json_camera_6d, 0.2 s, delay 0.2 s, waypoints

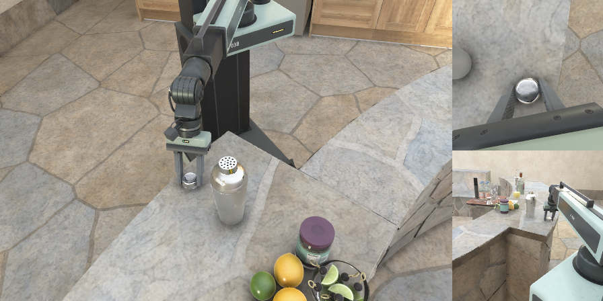R -101 81 966, -2 89 45, -98 -11 18, 45. Camera 762, -5 -70 -72
{"arm": {"position": [-0.101, 0.081, 0.966], "rotation": [-0.213, 0.440, -0.872, -0.977, -0.114, 0.181], "gripper": 0.045}}

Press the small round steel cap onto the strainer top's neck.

{"arm": {"position": [-0.102, 0.065, 0.949], "rotation": [-0.213, 0.438, -0.873, -0.977, -0.114, 0.181], "gripper": 0.043}}
